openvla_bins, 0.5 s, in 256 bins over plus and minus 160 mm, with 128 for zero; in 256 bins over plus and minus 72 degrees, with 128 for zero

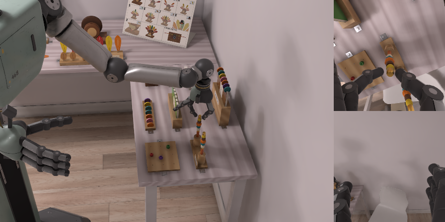R -234 70 966, 97 7 23, 14 63 -77, 126, tips 0 -75 145, 23 74 147, 0 74 147, -23 74 147. L 137 16 1766, -2 77 64, 91 28 -30, 19, tips 0 19 145, 23 -96 135, 0 -17 147, -23 -102 129. Base. Camera 1334, 3 -76 -64

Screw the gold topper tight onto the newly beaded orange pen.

128 128 128 128 128 128 255 128 128 128 128 128 128 128 128 128 128 128 128 128 128 128 129 101 105 38 128 128 128 128 128 128 128 128 128 128 128 128 128 128 128
